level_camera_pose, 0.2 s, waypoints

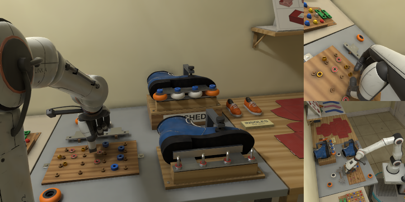R -237 484 776, 1 100 0, -28 0 96, 11, tips 24 44 154, 25 90 156, 9 62 105, -14 57 94, -30 55 84. Base. Camera 516, -2 38 93, 100 5 0
R441621444501600500472500596011t500500500i500500500m500500500r500500500l500500500 B500500500

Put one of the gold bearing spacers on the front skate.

R441621444500600501472499596009m500500499 B500501500
